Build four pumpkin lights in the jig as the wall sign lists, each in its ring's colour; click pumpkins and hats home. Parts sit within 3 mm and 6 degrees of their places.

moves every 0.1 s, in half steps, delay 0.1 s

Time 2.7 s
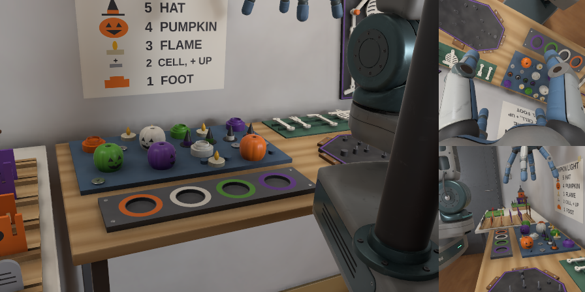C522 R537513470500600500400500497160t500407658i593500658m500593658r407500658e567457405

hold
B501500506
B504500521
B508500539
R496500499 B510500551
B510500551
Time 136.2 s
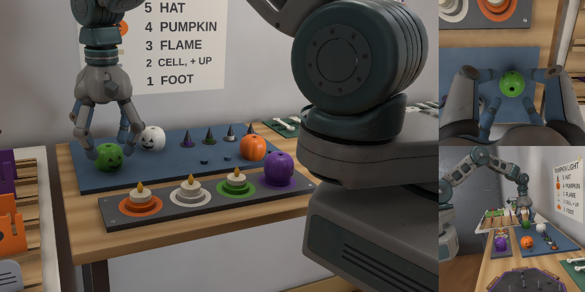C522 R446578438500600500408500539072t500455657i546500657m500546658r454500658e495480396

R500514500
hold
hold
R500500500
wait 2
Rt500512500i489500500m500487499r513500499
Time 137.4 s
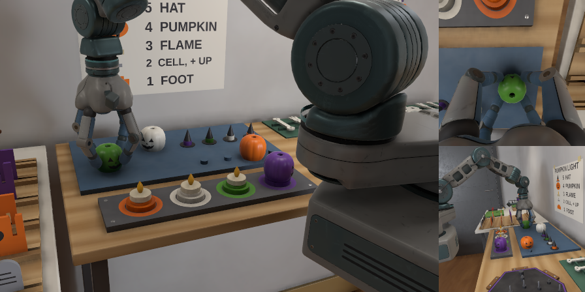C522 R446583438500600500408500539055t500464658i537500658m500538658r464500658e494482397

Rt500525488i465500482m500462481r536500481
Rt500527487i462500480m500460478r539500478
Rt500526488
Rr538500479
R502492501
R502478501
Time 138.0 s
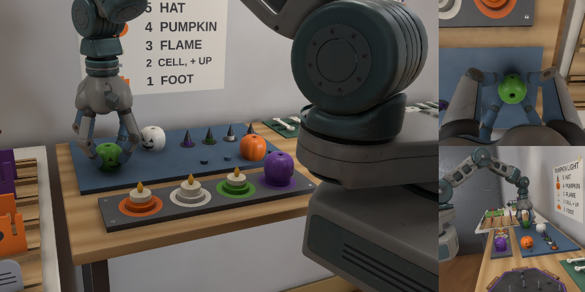C522 R446583438500600500408500539050t500466656i535500657m500535657r466500657e494482397

R506456499
R515434495
R538432489
R571452482e554454461
R596476475
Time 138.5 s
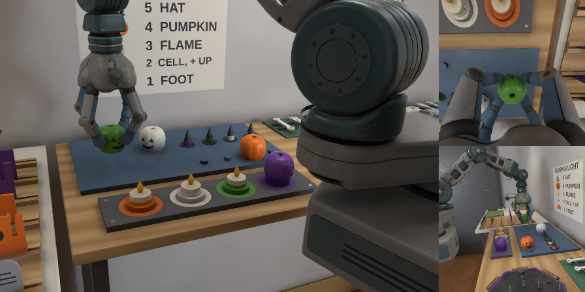C522 R449573437500600500408500539050t500466656i535500657m500535657r466500657e499474393

R607490472
R610498472
R611500473
R611500470
R611500470
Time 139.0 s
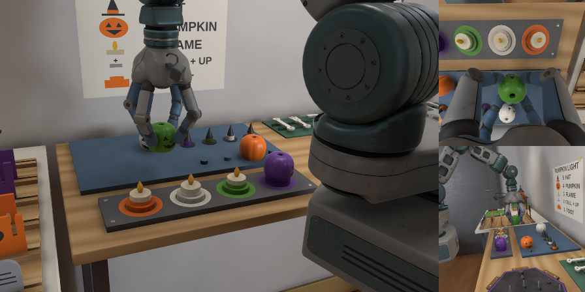C522 R477568429499600500408499539050t500466656i535500657m500535657r466500657e516463382

R610500472
R606500474
R590500476
R567500482
R540500490
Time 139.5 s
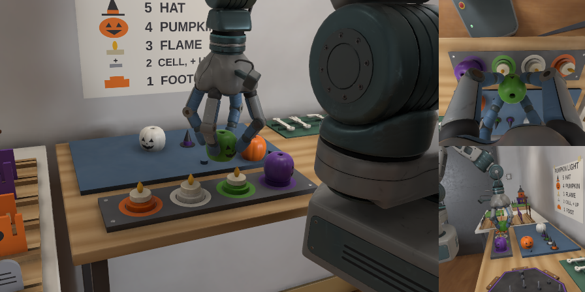C522 R504568421499600500408499539050t500466656i535500657m500535657r466500657e529456372

R519500496
R506502499
R502506501
R499506502
hold
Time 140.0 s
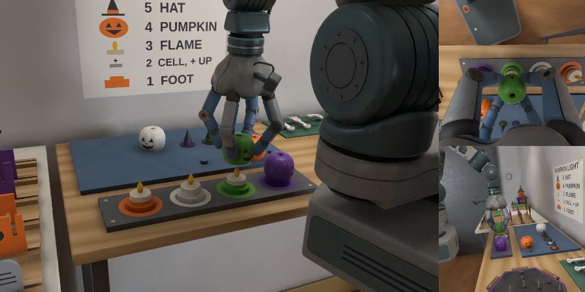C522 R510569419500600500408500539050t500466656i535500657m500535657r466500657e531455370

R500500500
hold
hold
hold
R500512500
R500526500
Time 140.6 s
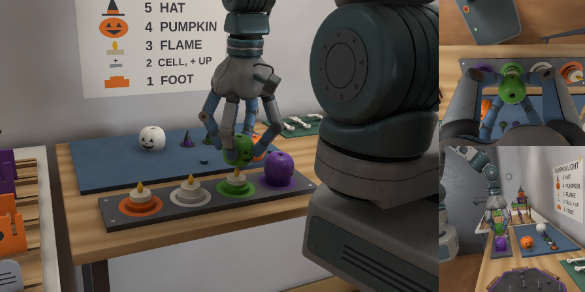C522 R510569419500600500408500539050t500466656i535500657m500535657r466500657e531455371

R500536500
R500538500e492514519
R500536500t500524489i463501480m500460478r538501479
R500530500
R499526502
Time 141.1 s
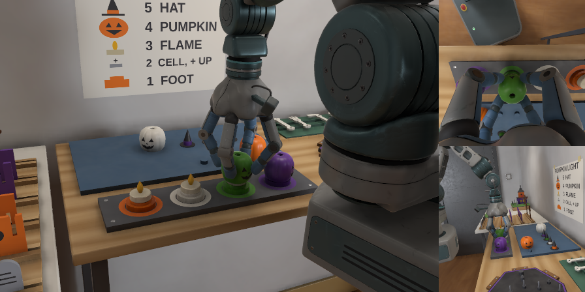C522 R510578419500600500408500539050t500466656i535500657m500535657r466500657e529458376

R500524500
R501522498
R501528498
R500528500t500526488m500461479
R500524500
R500510500
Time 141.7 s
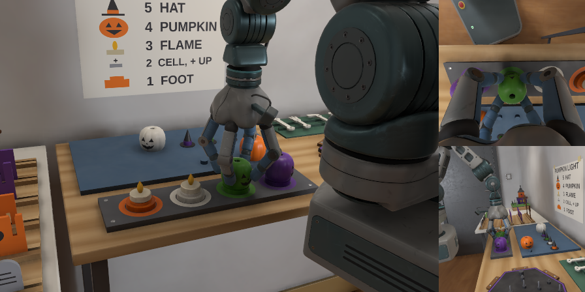C522 R510581420499600501408499539050t500466656i535500656m500535657r466500657e528459379

R500496500
R500492500
R500490500
hold
hold
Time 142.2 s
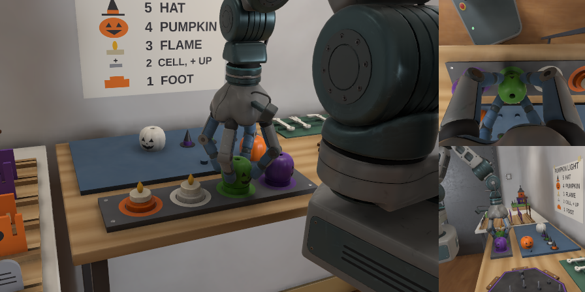C522 R510580420500600500408500539050t500466656i535500656m500535657r466500657e528459377

hold
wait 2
R500504500
R501508498
R501508498
hold
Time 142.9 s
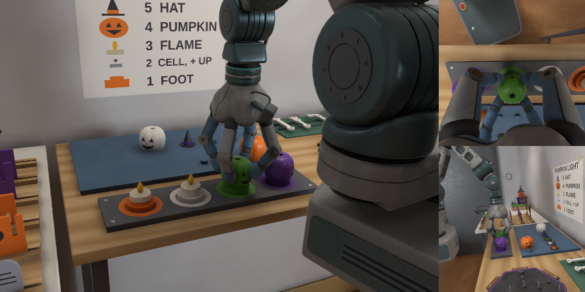C522 R510580420500600500408500539050t500466656i535500656m500535657r466500657e528459378

hold
Rt500519492i471500487m500470486r530500486
Rt500507498i490500497m500489497r511500497
Rt500499500i501500500m500501500r499500500
Rt500497500i503500500m500503500r497500500
Rt500495500i505500500m500505500r495500500
Rt500491500i509500500m500509500r490500500
Rt500492501i508500501
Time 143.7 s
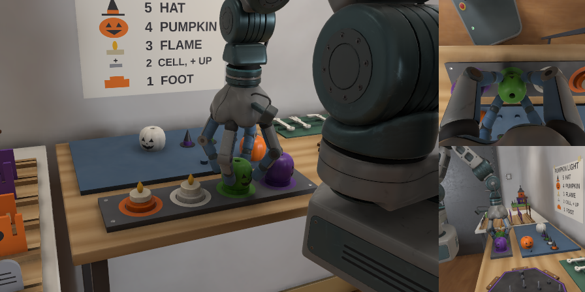C522 R510581419500600500408500539057t500463656i538500656m500538657r462500657e528459378

Ri505500501m500505500r494500500
R499498502
R499484502
R500468500
R503452499
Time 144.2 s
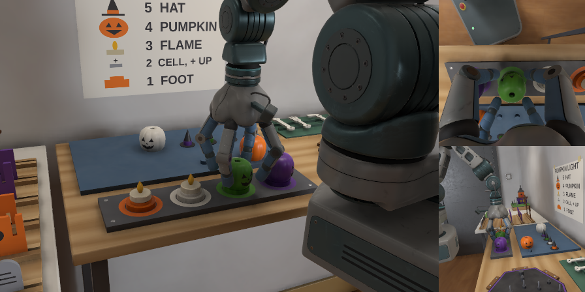C522 R510580420500600500408500539072t500455657i546500657m500546657r454500657e528459377

R500446500
R493460507
R482482517
R459496540
R439500560
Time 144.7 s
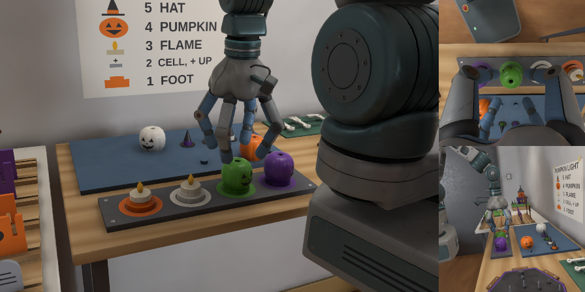C522 R508569421500600500408500539072t500455657i546500657m500546657r454500657e530456372

R425502573
R421500577e453534565
R418500578e452538562
R416500576
R417500579
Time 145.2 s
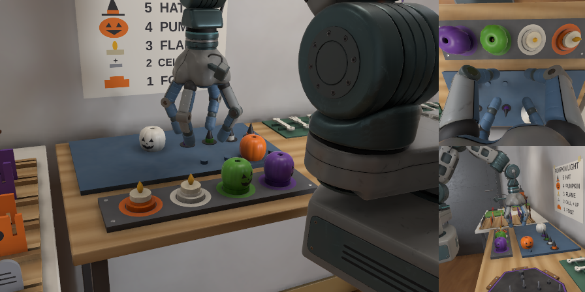C522 R490569440501600499408501539072t500455657i546500657m500546657r454500657e519463388

R418502580
R422500575
R428500570
R445504555
R464510536
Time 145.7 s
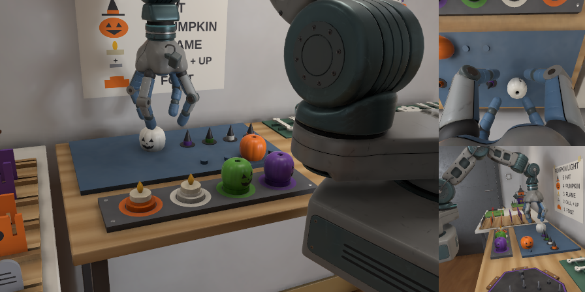C522 R469569460501600499408501539072t500455657i546500657m500546657r454500657e507474406

R482512517
R494514506
R500510500
hold
hold
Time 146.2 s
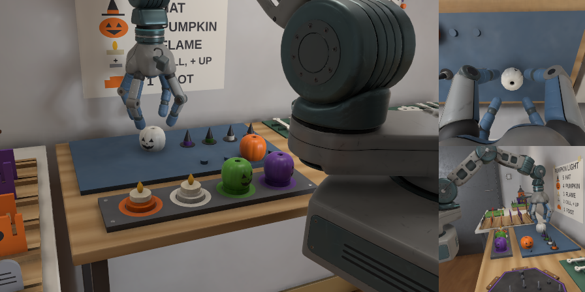C522 R465572465500600500408500539072t500455657i546500657m500546657r454500657e504479412

R500500500
hold
R500504500
R500510500
R500520500
R500530500e494520501
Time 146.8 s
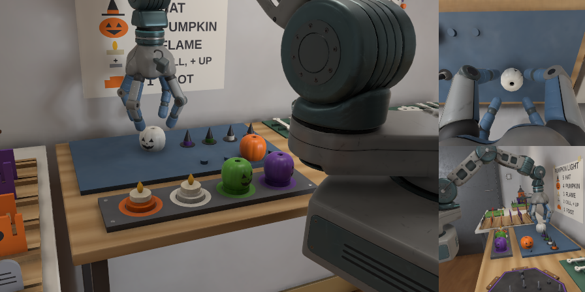C522 R464573465500600500408500539072t500455657i546500657m500546657r454500657e503479412

R502536501e495520504
R501538498e494518506
R500532500
R500520500
R500510500
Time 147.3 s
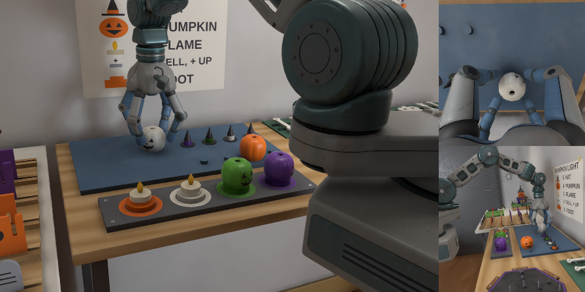C522 R465581465500600500408500539072t500455657i546500657m500546657r454500657e502483413

hold
hold
hold
Rt500506500i494500500m500494500r506500500
Rt500512500i488500500m500488500r512500500
Ri488500500
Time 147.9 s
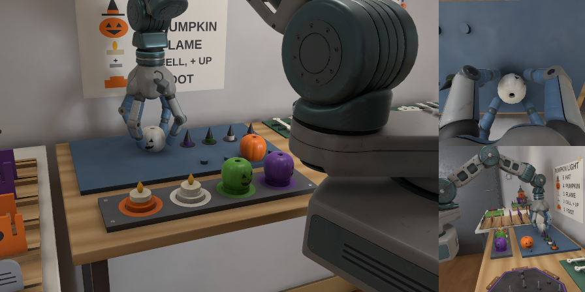C522 R464583465500600500408500539067t500457657i543500657m500543657r456500657e502484413

Rt500502499i496500499m500496499r504500499
Rt500510496i484500494m500484494r516500494
Rt500520492i470500486m500469486r530500487
Rt500526489i461500480m500461480r538500481
Rr537500481
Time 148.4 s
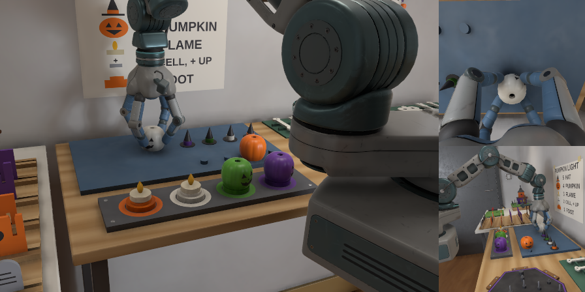C522 R464583465500600500408500539050t500466656i535500657m500535657r465500656e502484413

R502496501
R502484501
R500468500
R501446498
R503432492
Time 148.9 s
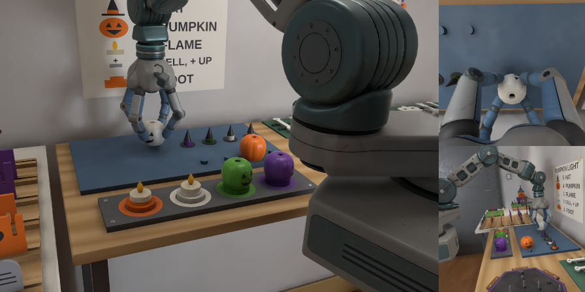C522 R464579465500600500408500539050t500466656i534500656m500535656r465500656e502482413

R513442473
R524466449
R538486424
R547496407
R550498399
